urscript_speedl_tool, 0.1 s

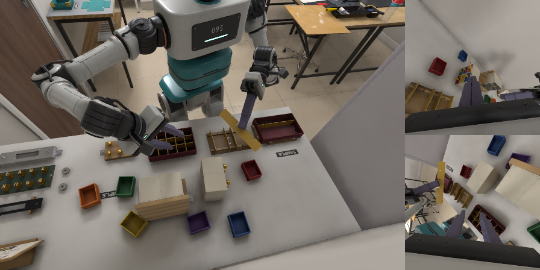R -64 523 330, 46 82 34, -66 57 -49, 44. L 162 536 403, -28 49 -82, -45 -83 -34, 1. Base. Camera 744, 4 83 56, 100 -5 0

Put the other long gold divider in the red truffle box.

speedl(in_tool([0.000, 0.000, 0.000, 0.00, 0.00, 0.00]), a=5) # right
rq_move(168) # right
speedl(in_tool([0.000, 0.000, 0.000, 0.00, 0.00, 0.00]), a=5) # left
rq_move(255) # left
set_base([-0.184, 0.000, 0.00])
